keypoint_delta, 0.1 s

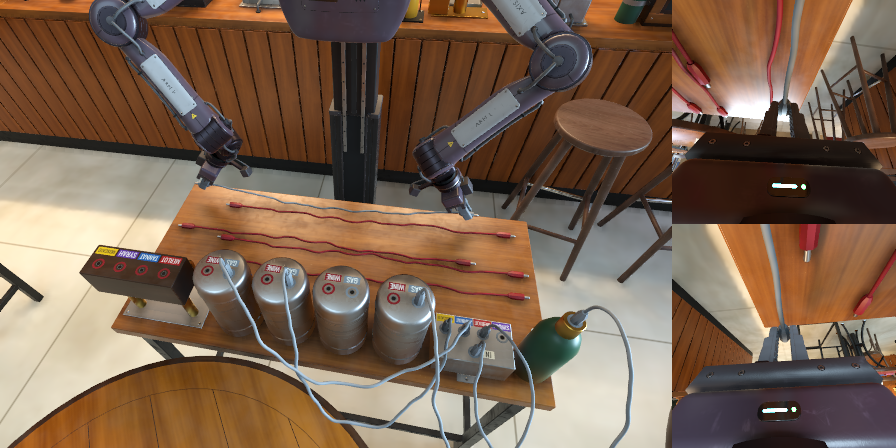R -422 799 819, -54 83 10, -19 -1 -98, 15. L 330 799 678, 54 84 -10, 16 1 99, 15. Base. Camera 859, -3 78 63, 100 3 0

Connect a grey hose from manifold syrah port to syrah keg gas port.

R494451489512510481517509512 L508450484476511492484511522 B500500500
